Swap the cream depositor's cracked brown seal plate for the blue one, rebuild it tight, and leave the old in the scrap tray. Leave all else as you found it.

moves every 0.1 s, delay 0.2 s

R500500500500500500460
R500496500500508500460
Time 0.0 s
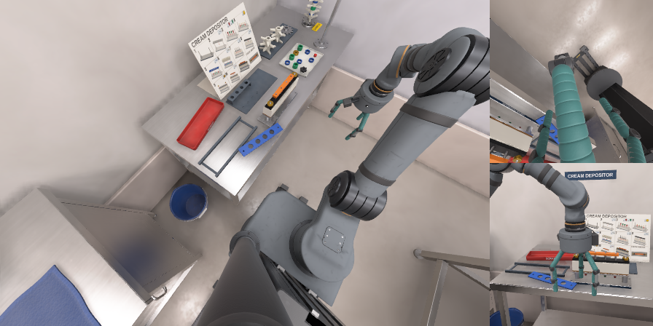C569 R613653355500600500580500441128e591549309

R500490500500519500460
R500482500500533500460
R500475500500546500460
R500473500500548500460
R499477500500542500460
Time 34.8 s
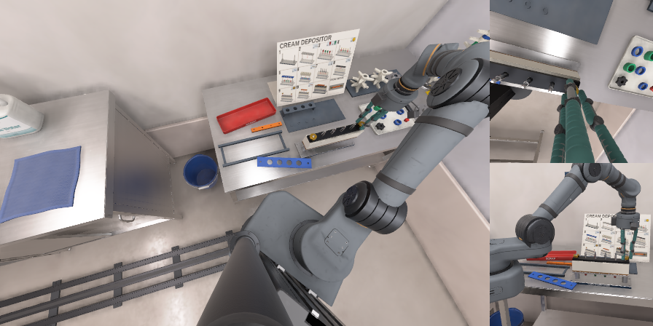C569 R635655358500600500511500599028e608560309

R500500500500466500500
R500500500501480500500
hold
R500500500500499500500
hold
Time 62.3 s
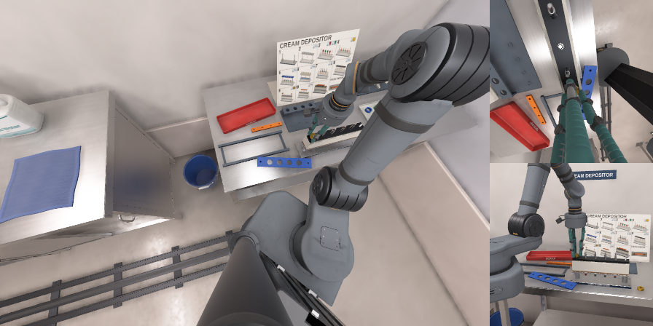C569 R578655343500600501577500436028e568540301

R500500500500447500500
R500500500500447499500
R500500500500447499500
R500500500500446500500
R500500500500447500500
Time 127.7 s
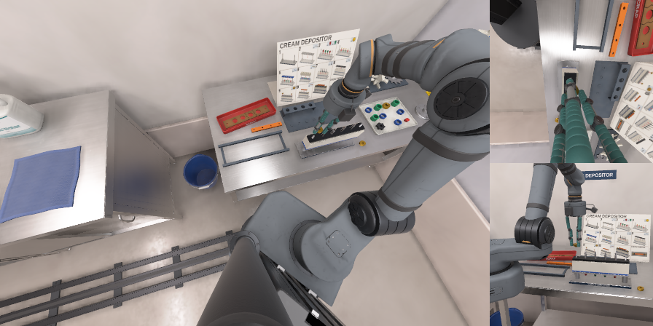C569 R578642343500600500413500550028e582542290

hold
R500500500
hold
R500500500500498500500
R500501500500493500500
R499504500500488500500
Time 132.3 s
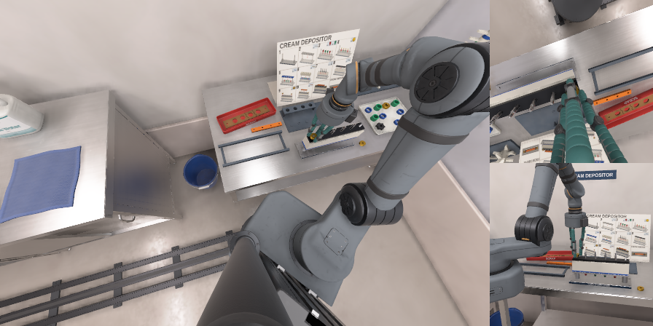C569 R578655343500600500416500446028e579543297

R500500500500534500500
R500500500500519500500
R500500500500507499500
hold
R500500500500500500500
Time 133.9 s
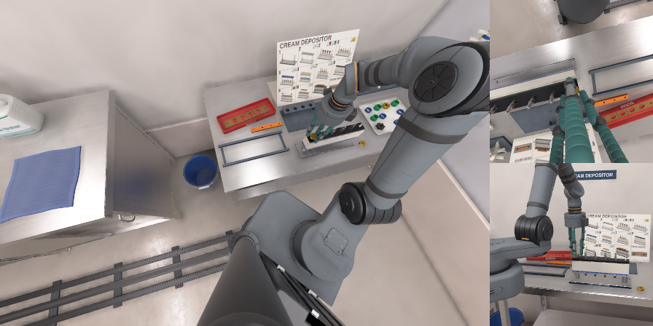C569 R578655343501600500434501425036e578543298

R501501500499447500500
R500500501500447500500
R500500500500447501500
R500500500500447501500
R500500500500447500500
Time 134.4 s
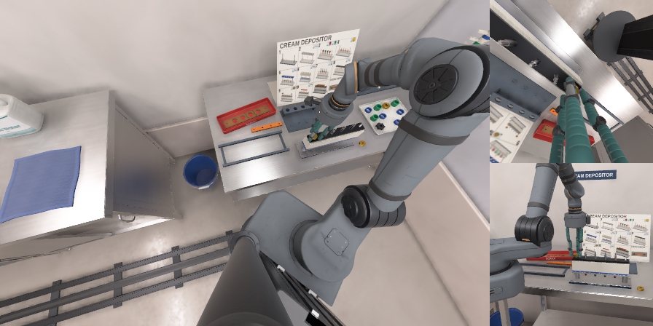C569 R578655343501600500527500404036e579544297

R500500500500447500500
R500500500500447500500
R500500500499448500500
R500500500499448500500
R500500500500447500500
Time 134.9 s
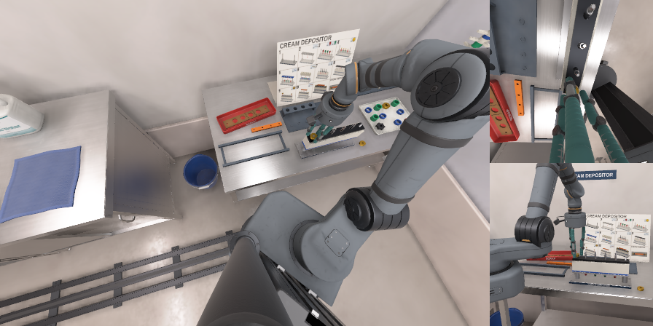C569 R578655343501600501598500479036e580545297

R500500500500447500500
R500500500500447500500
R500500500500446500500
R500500500499446500500
R500500500499447500500
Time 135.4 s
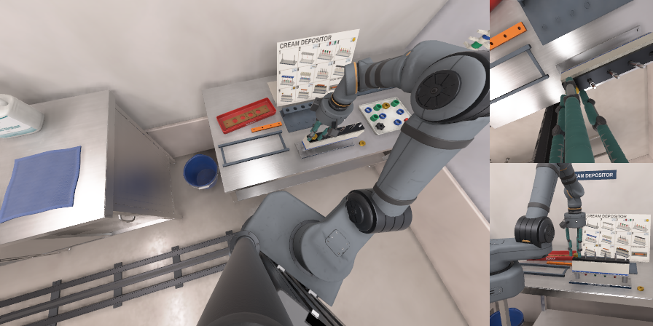C569 R578655343501600501578499563036e580545296

R500500500500447500500
R500500500500447500500
R500500500499447500500
R500500500499450500500
R500500500500467500500
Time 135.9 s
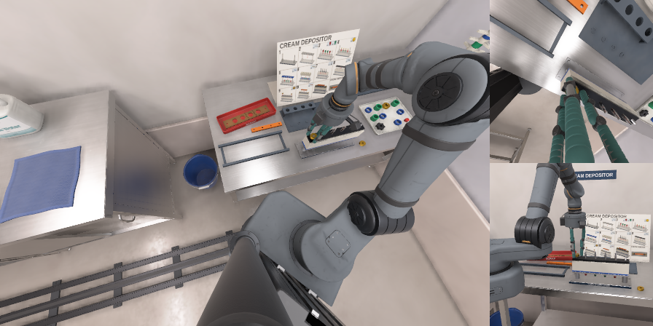C569 R578655343501600501480500598036e581546296

R500500500500485500480
R500500500500504500500e502503498
R500500500500519500500
R500500500500535500500
R500500500500548500500
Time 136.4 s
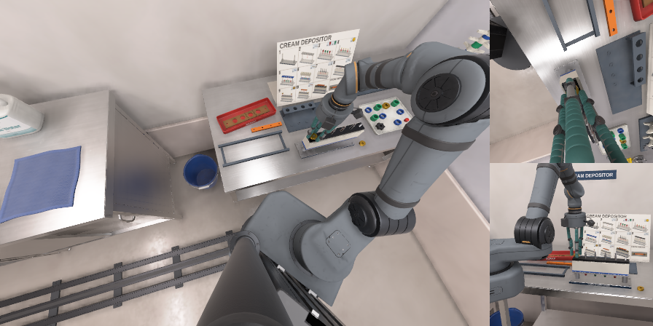C569 R578655343501600500450500586029e581546295

R500500500501554500500
R500500500501555500500
R500500500500554500500
R500500500500555500500
R500500500500556500500
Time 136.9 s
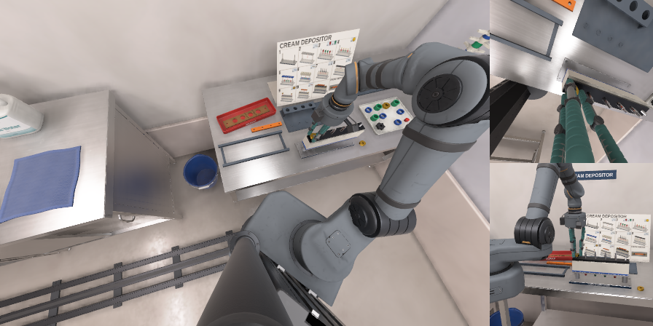C569 R578655343501600500527499596028e581546296

R500500500500555500500
R500500500500555500500
R500500500500555500500
R500500500501555500500
R500500500500555500500
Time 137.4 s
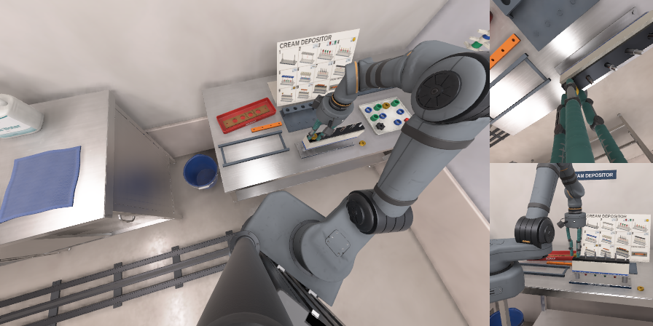C569 R578655343500600500599500517028e580545297

R500500500500555499500
R500500500500555499500
R500500500500555500500
R500500500501555500500e501500499
R500500500500555499500
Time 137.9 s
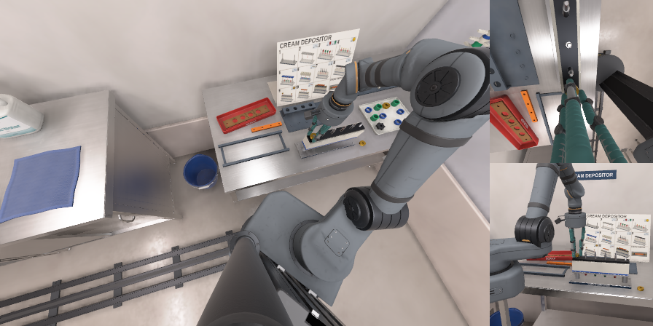C569 R578655343500600500573500432028e580544297

R500500500500555500500
R500500500500555499500
R500500500500556499500
R500500500500555500500
R500500500500555500500
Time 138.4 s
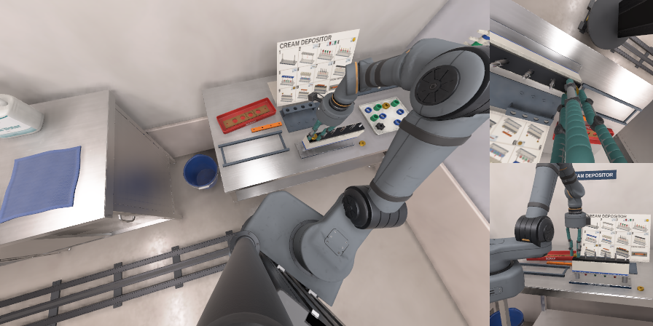C569 R578655343500600500480500402028e579544297

R500500500500555499500
R500500500500554499500
R500500500500546499500
R500500500500535500500
R500500500500520500500
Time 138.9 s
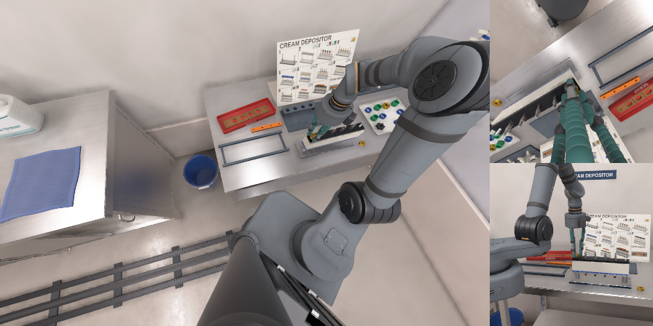C569 R578655343500600500406500466028e578543298

hold
hold
hold
R500500500500489500510
R500500500500477500508
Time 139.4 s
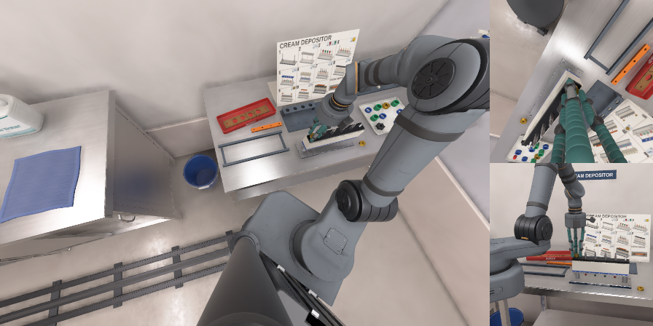C569 R578655343500600500400500499028e577543298

R500500500500463500500
R500500500500453500500
R500500500500449500500
R500500500500448500500
R501500500500447500500e505504498
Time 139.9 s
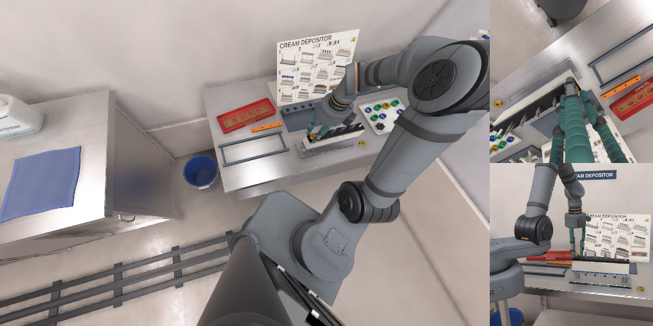C569 R578655343500600500418500442036e578543298

R500500500500447500500
R500500500500447500500
R500500500500448500500
R500500500499448500500
R500500500499448500500
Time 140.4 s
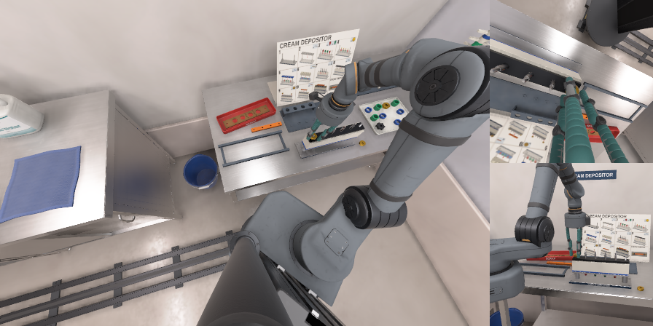C569 R577655343501600501503501400036e579544297

R500500500500447501500
R500500500500447501500
R500500500500448500500
R500500500500448500500
R500500500500448500500
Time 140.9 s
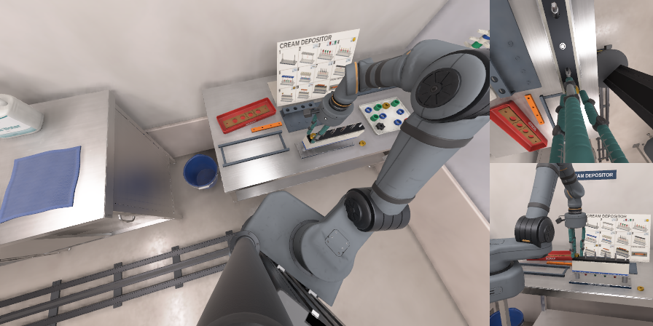C569 R578655343500600500579500438036e580545297

R500500500499448500500
R501500500499448500500
R500500500500448500500
R500500500500448500500
R500500500500447500500
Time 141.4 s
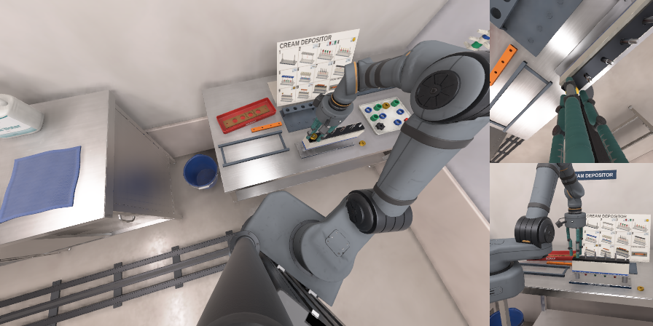C569 R578655343501600500592499539036e581545296

R500500500499447500500
R500500500499447500500
R500500500500448500500
R500500500500448500500
R500500500500448500500
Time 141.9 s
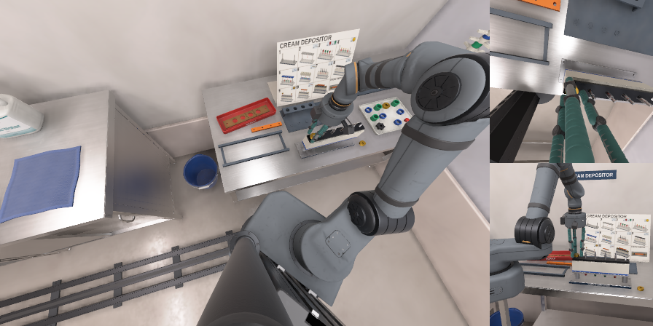C569 R578655343501600500528500596036e581546296

R500500500499451500500
R500500500499466500500
R500500500500486500480
R500500500500504500500
R500500500500518500500
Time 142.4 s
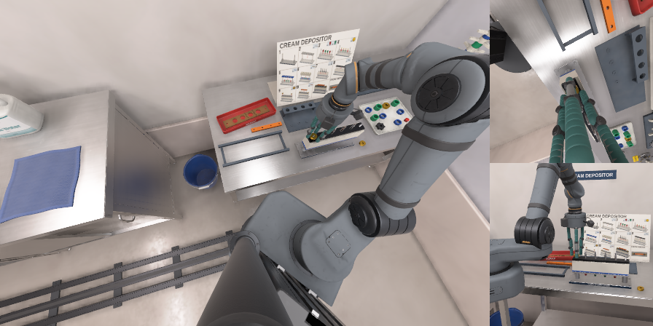C569 R578655343501600500446500584036e581546296

R500500500500535500500
R500500500501549500500
R500500500501554500500
R500500500500555500500e501502500
R500500500500555500500
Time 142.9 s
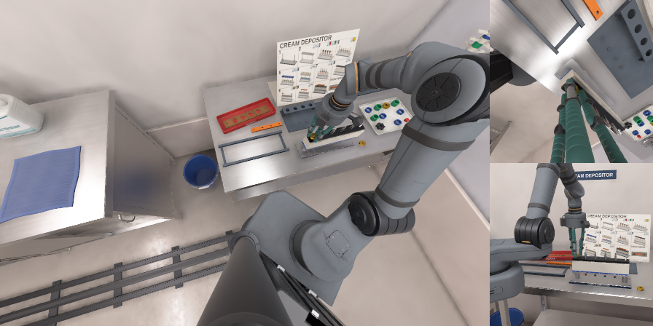C569 R578655343500600500487500599029e581545296

R500500500500555500500
R500500500500555500500
R500500500500555500500
R500500500500555500500
R500500500501556500500
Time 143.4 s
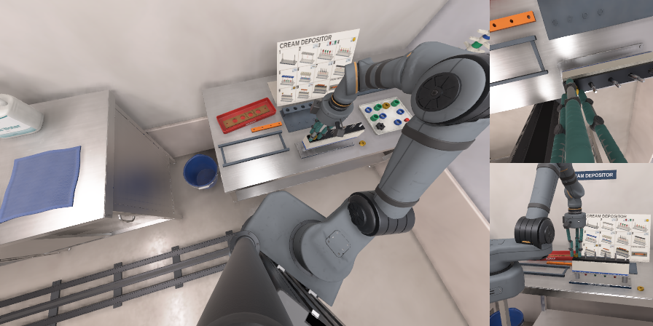C569 R578655343500600500578500563028e581545296

R500500500500555500500
R500500500500555500500
R500500500500555500500
R500500500500555499500
R500500500500555499500
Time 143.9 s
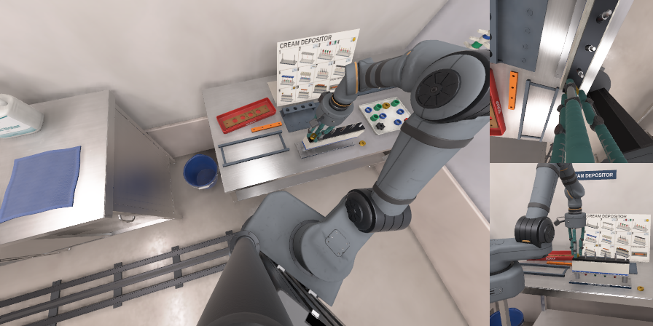C569 R578655343500600500594500467028e580545297

R500500500500555499500
R500500500500555499500
R500500500500555499500e501500499
R500500500500555499500
R500500500501556500500
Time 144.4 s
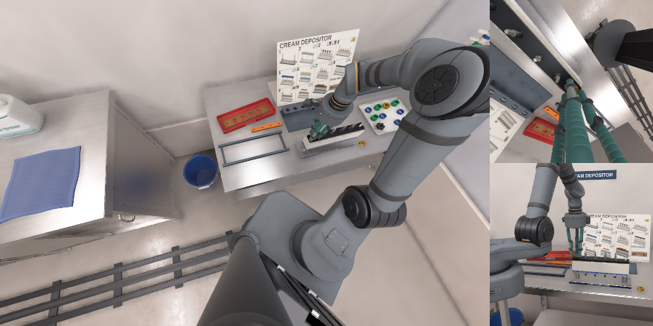C569 R578655343500600500511500401028e580544297

R500500500500555499500
R500500500500555499500
R500500500500555500500
R500500500500554500500
R500500500500546499500
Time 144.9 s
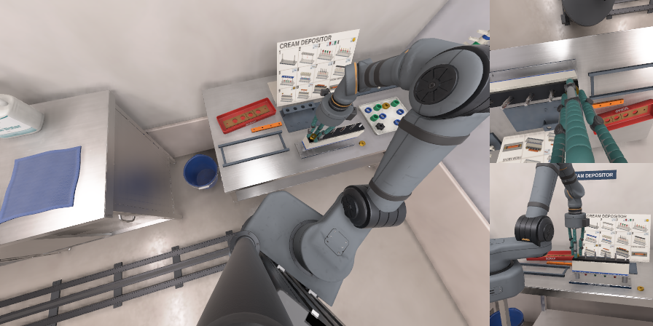C569 R578655343500600500427500431028e579544298

R500500500500535499500
R500500500500520500500
R500500500500507500500
hold
hold
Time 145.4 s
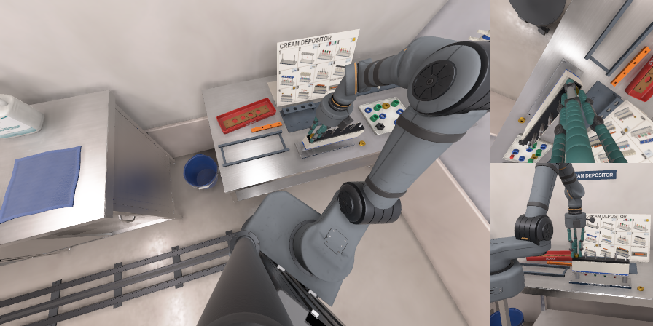C569 R578655343500600500400500497028e578543298

R500500500500489500510
R500500500500477500508
R500500500500463500500
R500500500500453500500
R500500500500448500500
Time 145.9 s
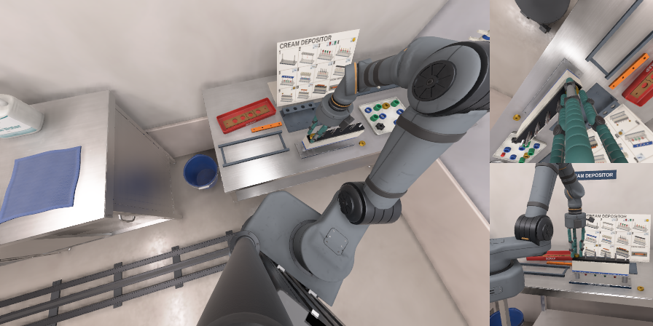C569 R578655343500600500402500483036e578543298

R500500500500447500500
R500500500500448500500
R500500500500447500500
R501500500500447500500
R501500500500448500500
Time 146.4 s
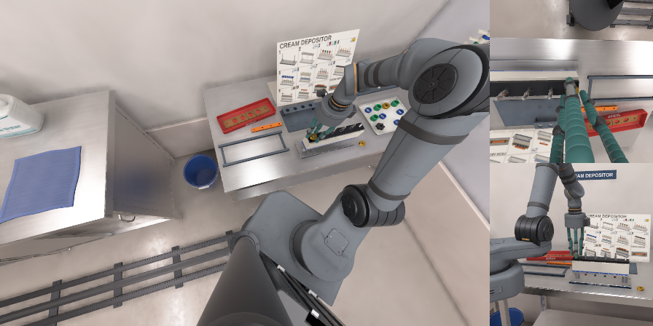C569 R578656343501600500455501411036e579544298

R500500500499448500500
R500500500499447500500
R500500500500447501500
R500500500500447501500
R500500500500448500500
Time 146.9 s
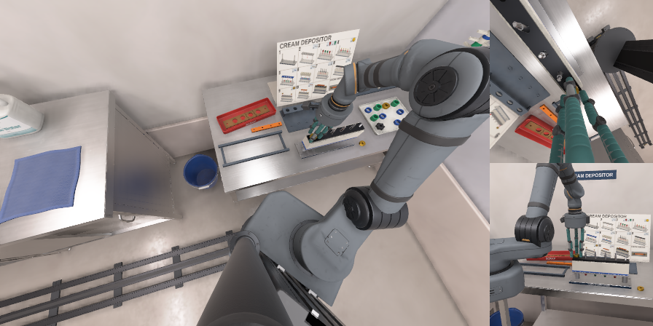C569 R578656343501600500549500413036e580544297

R500500500500448500500
R500500500499447500500
R500500500499447500500
R500500500500448500500
R500500500500448500500
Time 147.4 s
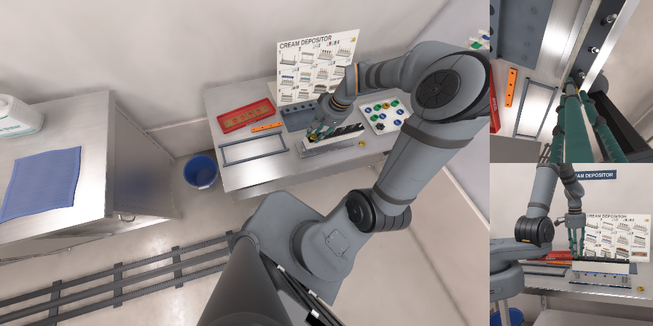C569 R578655343500600500600500493036e580545297

R500500500500447500500
R500500501499448500500
R500500500499448500500
R500501500500447500500
R500500499500447501500
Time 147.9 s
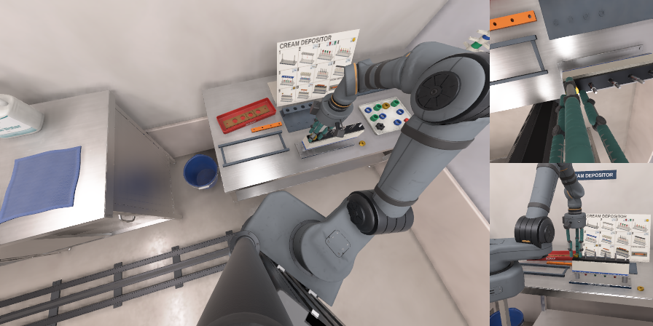C569 R578655343501600500562499578036e581545297

R500500500500448500500
R500500500500448500500
R500500500500450500500
R500500500500466500500
R500500500500486500480
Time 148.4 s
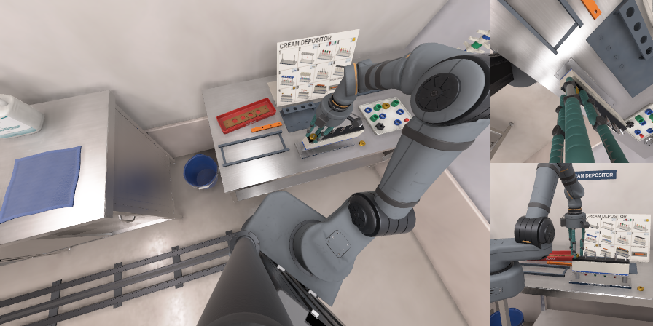C569 R578656343500600501470500595036e581546296

R500500500500504500500e501502499
R500500500500518500500e501502499
R500500500500535500500
R500500500500548500500
R500500500500554500500
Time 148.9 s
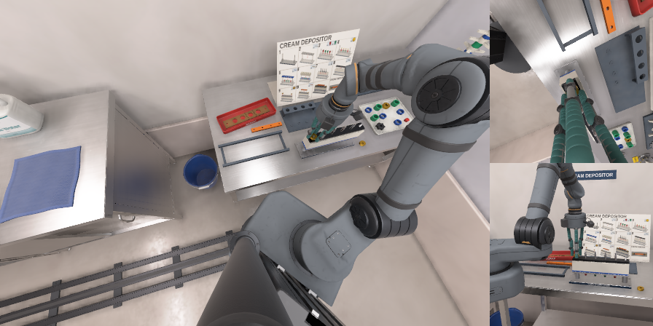C569 R578655343500600501452500588029e581546296

R500500500500555500500
R500500500500555500500
R500500500500556500500
R500500500500555500500
R500500500500555500500
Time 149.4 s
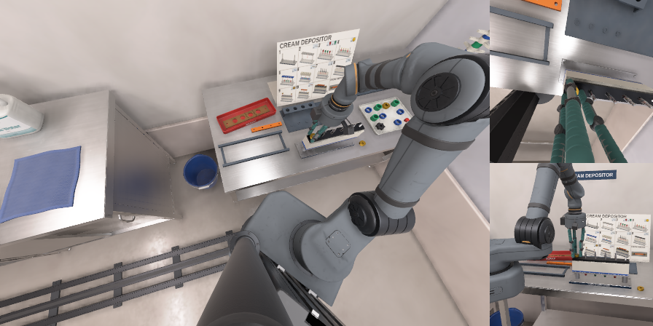C569 R578656343500600500545500589028e581546296

R500500500500555500500
R500500500500555500500
R500500500500556500500e501501499
R500500500500556500500
R500500500500555500500
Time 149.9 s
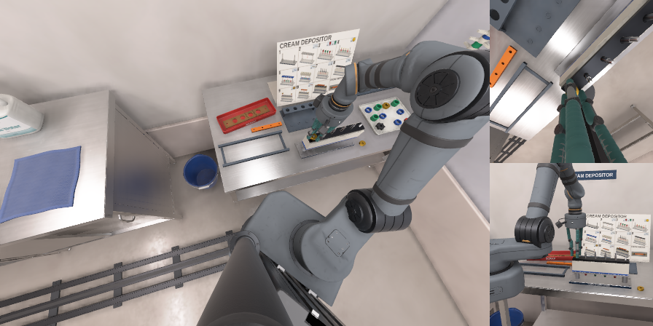C569 R578656343500600500600500508028e580545297

R500500500500555499500
R500500500500555499500
R500500500500555499500
R500500500500555499500
R500500500500554499500
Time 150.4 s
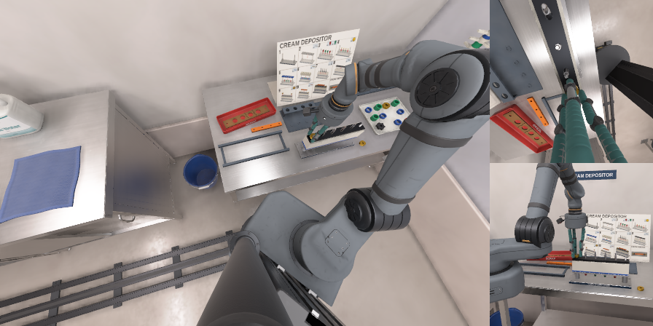C569 R578656343500600500559500419028e580545297

R500500500500555499500
R500500500500556499500
R500500500500555499500
R500500500500555499500
R500500500500555499500
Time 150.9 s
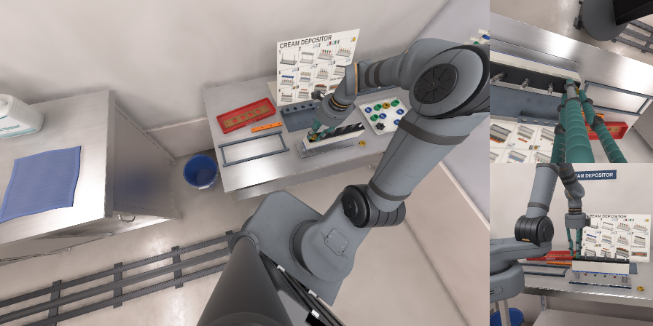C569 R578656343500600500461500408028e579544298

R500500501500554499500e500500500
R500500501500546500500
R500500500500535500500
R500500500500520500500
R500500500500507500500
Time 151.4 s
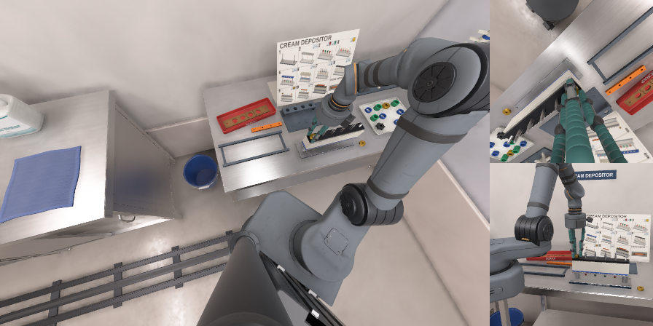C569 R577656343500600500402500479028e578544299

hold
hold
R500500500500489500510
R500500500500476500508
R500500500500462500500
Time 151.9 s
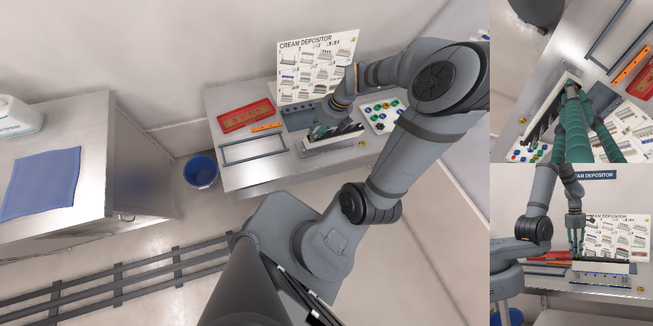C569 R578656343500600500400500496028e578544298

R501500500500452500500
R501500500500448500500
R500500500500447500500
R500500500500446500500
R500500500500446500500
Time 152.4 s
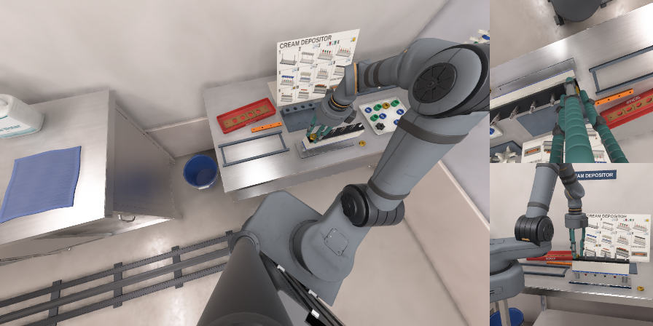C569 R578656343500600500426500432036e579544298

R500500500500446500500
R500500500500446500500
R500500500499446500500
R500500500499447500500
R500500500500447501500
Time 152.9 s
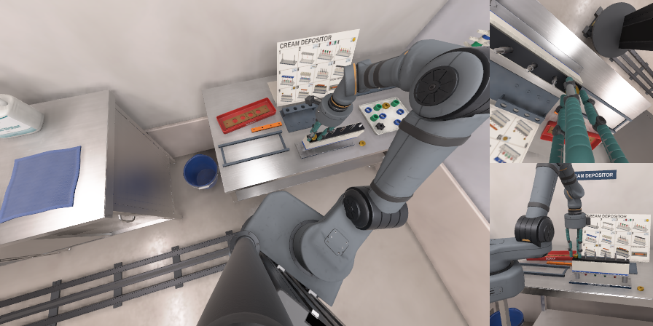C569 R578656343501600501518501402036e580544297

R500500500500446501500
R500499500500446500500
R500500500500447500500
R500500500499446500500
R500500500499446500500
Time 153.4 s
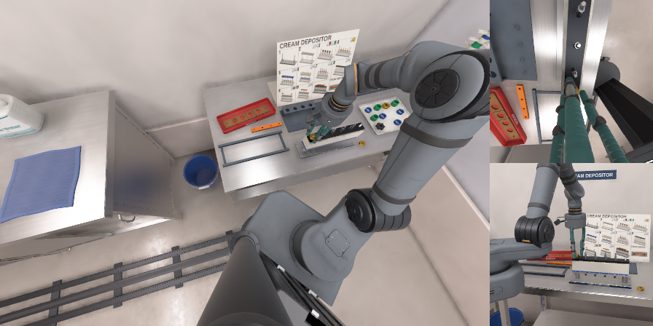C569 R578656343500600501592500461036e580545297

R500500500500447500500
R500500500500446500500
R500500500500446500500
R500500500499447500500
R500500500499447500500
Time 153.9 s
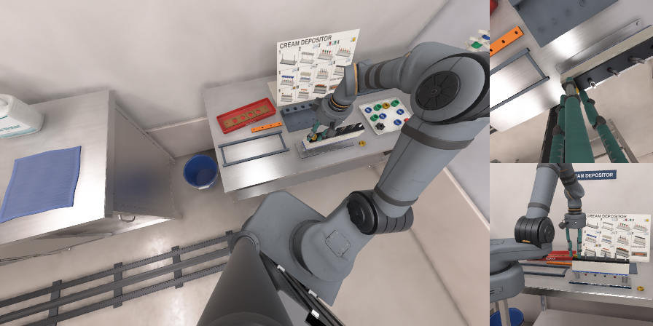C569 R578656343501600501582499557036e581545296

R500500500500446500500
R500500500500446500500
R500500500500446500500
R500500500500446500500
R500500500500446500500
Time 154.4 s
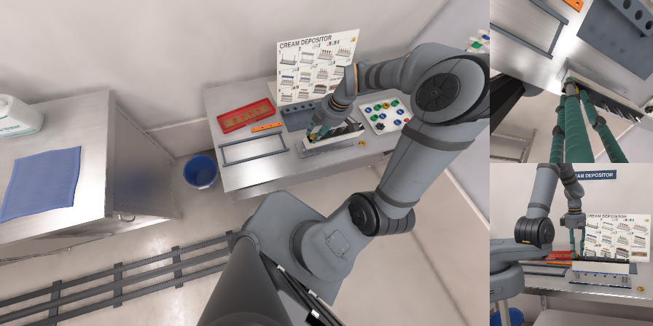C569 R578656343501600500497500600036e581546296

R500500500499447500500
R500500500499450500500
R500500500500466500500
R500500500500485500480
R500500500500504500500
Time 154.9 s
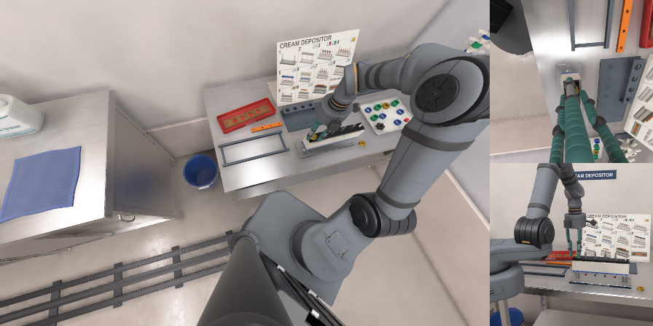C569 R578656343501600500415500553036e581546296

R500500500500518500500
R500500500500535500500e502502498
R500500500500548500500
R500500500501554500500
R500500500500555500500
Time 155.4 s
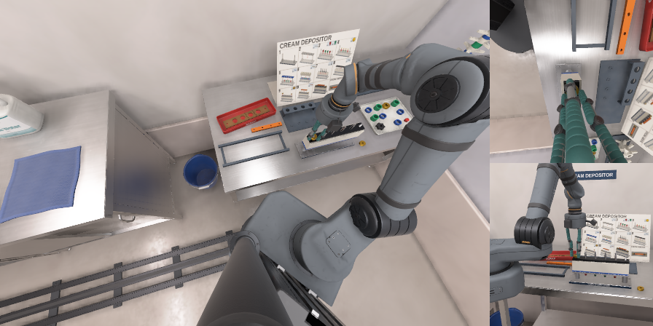C569 R578656343501600500423500564028e582547296

R500500500500556500500
R500500500500556500500
R500500500500555500500
R500500500500554500500
R500500500500555500500
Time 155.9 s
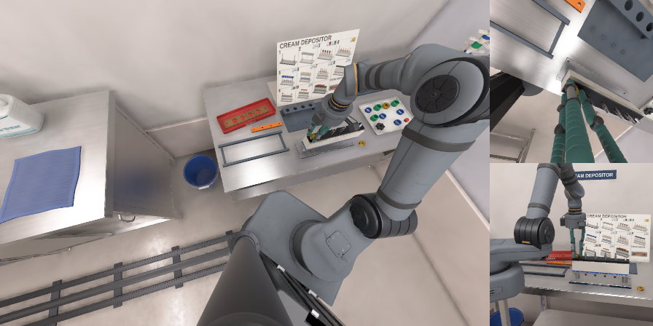C569 R578656343500600500515500599028e581546296

R500500500500555499500
R500500500500555499500
R500500500500555500500
R500500500500555500500
R500500500500555499500
